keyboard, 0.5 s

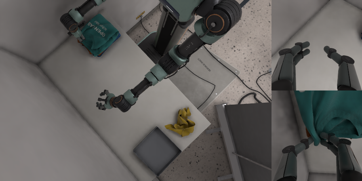R -373 1233 491, -5 100 5, 67 7 -74, 17, tips 0 -17 143, 12 17 145, -12 18 145. L -210 1168 68, -63 77 13, 21 0 98, 38, tips 0 28 146, 12 -27 146, -12 -27 147. Base. Camera 1322, 0 99 10, 100 0 0

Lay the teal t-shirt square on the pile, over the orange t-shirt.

R> r11 x5 thumb 0 -6 4 index 0 2 2 middle 0 2 2
